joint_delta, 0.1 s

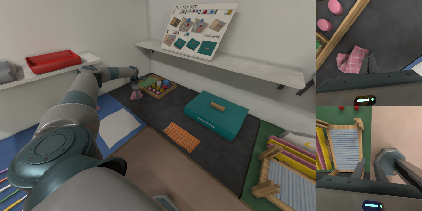R joints 112 79 -99 135 -77 95 -22, 392 -389 981, 0 3 -100, -98 21 1, 36. L joints 84 64 -103 59 -83 71 -48, 613 675 773, 3 0 -100, -68 -73 -2, 3. Torso joints 646. Base. Head 38 42. Camera 119 51 1378, 58 46 -67, 62 -79 0

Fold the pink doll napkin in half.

R500499500500500500501500 L497496501490503499493497 B500500500 E500500
